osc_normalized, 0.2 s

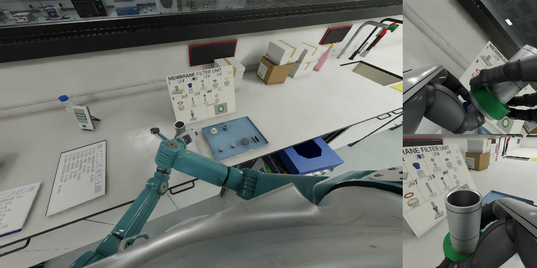R 479 -64 152, 62 16 -77, 24 -97 0, 62, tips 15 7 124, 21 84 126, 4 84 125. L 480 -55 112, 37 -93 -2, -93 -37 -1, 10, tips 15 -29 124, 15 -64 126, 7 -45 65. Base. Camera 92 -24 653, 59 -20 -78, -33 -95 0

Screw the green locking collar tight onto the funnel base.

[0.000, 0.000, 0.000, -0.003, -0.002, -0.067, 0.01, 0.000, 0.000, 0.000, 0.000, 0.000, 0.000, 0.000, 0.000, 0.000, 0.000, 0.000, 0.000, 0.000, 0.000, 0.000, 1.00, 0.000, 0.000, 0.000, 0.000, 0.000, 0.000, 0.000, 0.000, 0.000, 0.000, 0.000, 0.000]
